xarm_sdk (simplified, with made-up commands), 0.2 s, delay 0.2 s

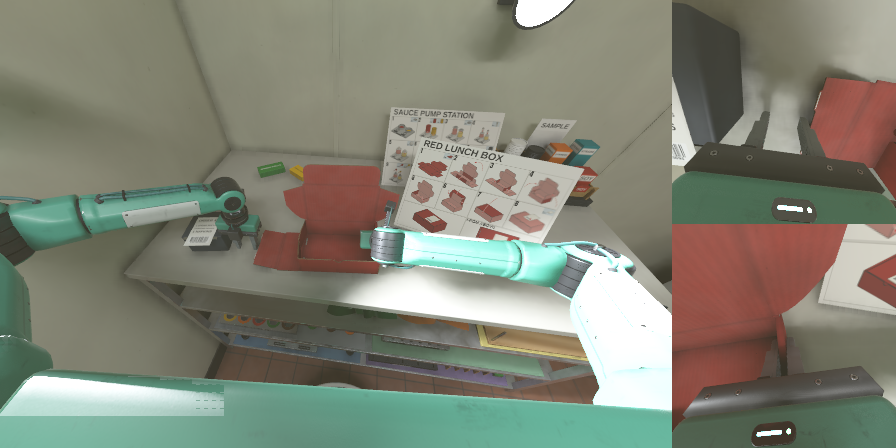R 593 -98 48, 71 -1 -70, 1 -100 3, 9. L 553 313 25, 0 5 -100, 0 -100 -5, 42. Base. Head 3 47. Camera 131 5 600, 68 4 -74, 5 -100 0
right.set_servo_cartesian([592.9, -97.9, 48.4, 177.9, -45.3, 2.0])
right.set_gripper_position(71)
left.set_servo_cartesian([552.9, 313.0, 24.5, -177.0, 0.2, 0.2])
left.set_gripper_position(325)
base.move(0.0, 0.0, 0.0)
head.move(3.1, 47.3)

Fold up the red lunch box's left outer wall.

right.set_servo_cartesian([591.5, -97.7, 33.4, 176.4, -44.4, 2.4])
right.set_gripper_position(51)
left.set_servo_cartesian([554.8, 297.6, 31.1, -179.8, 0.1, 0.2])
